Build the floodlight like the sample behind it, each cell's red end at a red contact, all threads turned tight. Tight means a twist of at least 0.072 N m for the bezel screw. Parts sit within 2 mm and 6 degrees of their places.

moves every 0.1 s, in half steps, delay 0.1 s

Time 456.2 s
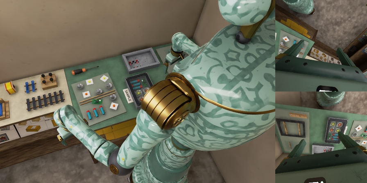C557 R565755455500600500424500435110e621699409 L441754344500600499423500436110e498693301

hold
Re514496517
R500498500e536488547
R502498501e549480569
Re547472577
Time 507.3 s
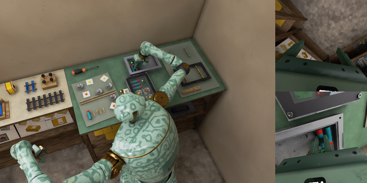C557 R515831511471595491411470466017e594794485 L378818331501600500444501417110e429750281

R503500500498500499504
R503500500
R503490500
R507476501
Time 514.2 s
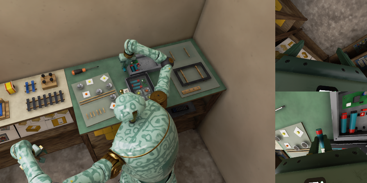C557 R494815500477597491590524536017e568795497 L378817331501600500444501417110e429750281

R612514557498502506500
R600524549498502506500
R576528537499502504500
R553524524
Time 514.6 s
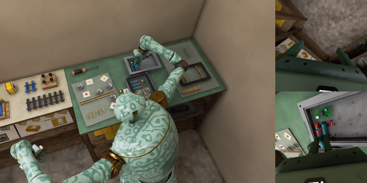C557 R516819512473596489589529534017e591790487 L378817331501600500444501417110e429750281

R526514512
R510504503500500500500
hold
hold
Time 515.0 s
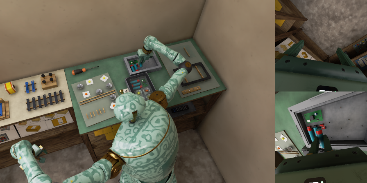C557 R521821514472595489589530534017e596787483 L378818331501600500444501417110e429750281

R500510500510500503500
R502524501518500507500
R502528501520502507500
R502526501518502507500
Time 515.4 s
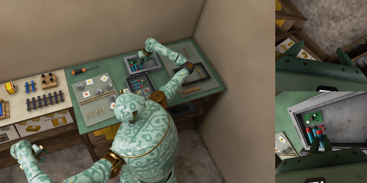C557 R521825515469595496588530536017e599786481 L378817331501600500444501417110e429750281

R501518498512500505500
R501510496
R502504494
R502502494498500499500
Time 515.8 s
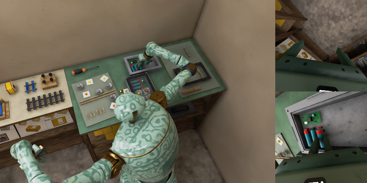C557 R521828514467594503588530538017e603785477 L378817331501600500444501417110e429750281

R501502496487500497500
R498504499477500493500
R497508500478500492500
R499510502487500494500
